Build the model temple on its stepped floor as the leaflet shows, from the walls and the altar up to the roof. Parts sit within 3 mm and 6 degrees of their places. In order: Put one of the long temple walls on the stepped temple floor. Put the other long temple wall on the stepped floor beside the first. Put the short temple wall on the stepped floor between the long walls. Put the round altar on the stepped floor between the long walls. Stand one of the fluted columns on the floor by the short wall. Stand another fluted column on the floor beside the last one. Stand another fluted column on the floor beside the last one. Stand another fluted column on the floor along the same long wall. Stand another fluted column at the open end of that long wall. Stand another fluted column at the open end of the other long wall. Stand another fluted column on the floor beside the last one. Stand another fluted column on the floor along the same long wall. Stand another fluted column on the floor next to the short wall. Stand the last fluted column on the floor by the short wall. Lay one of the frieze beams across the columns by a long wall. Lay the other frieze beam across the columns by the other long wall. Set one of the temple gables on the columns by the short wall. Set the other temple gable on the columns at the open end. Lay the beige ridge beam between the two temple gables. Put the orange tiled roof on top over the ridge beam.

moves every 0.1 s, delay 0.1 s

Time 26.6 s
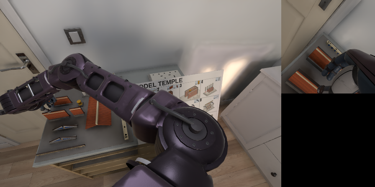C550 R389632333501600500480501598018t512524605i520554605m505555605r492534555l482533550e457563316 E444550

hold
hold
R501507498
R502515498t500502500i500499500
R502518498t500504499i500498499m500498499r500500499l500500499
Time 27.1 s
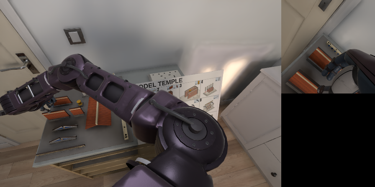C550 R389633333500600500480500598018t512524605i520554605m505555605r492534555l482533550e457563316 E444550

R501516498t500505500i500495500m500495500r500500501l501500500
R500512498t500505500i500495500r500500501
R500506499m500496500
R501502499t500504500i500495500m500495500
Rt500505500i500495500m500495500
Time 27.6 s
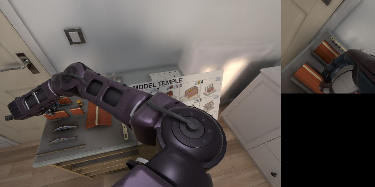C550 R389640332500600500480500598007t513530605i520549605m505550605r492534556l483533550e456568314 E444550

Rt500503500i500495500m500495500
Rt500503499i499498499m500499499r500500499
Rt500504498r500500498l500500499
R500498499l500500498
R500495499r500500498
